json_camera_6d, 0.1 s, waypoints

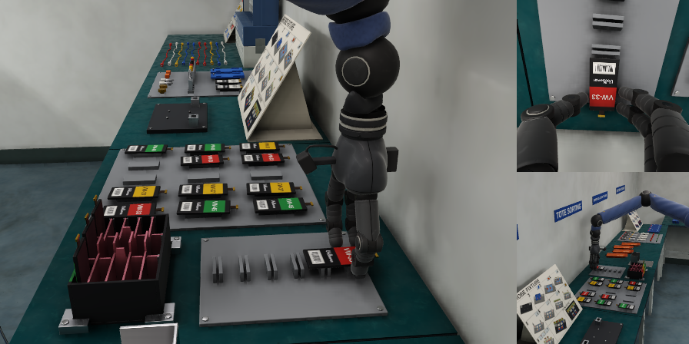R 136 110 729, 1 91 41, -10 -40 91, 50, tips 0 -37 176, 15 36 178, -15 35 178. Camera 416, 0 -92 -39
{"arm": {"position": [0.136, 0.110, 0.729], "rotation": [-0.995, 0.046, -0.086, -0.098, -0.405, 0.909], "gripper": 0.050, "thumb": [0.000, -0.037, 0.176], "index": [0.015, 0.036, 0.178], "middle": [-0.015, 0.035, 0.178]}}

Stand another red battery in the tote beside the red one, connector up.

{"arm": {"position": [0.154, 0.114, 0.729], "rotation": [-0.998, -0.020, 0.065, 0.067, -0.407, 0.911], "gripper": 0.050, "thumb": [0.000, -0.037, 0.177], "index": [0.015, 0.036, 0.178], "middle": [-0.015, 0.035, 0.178]}}
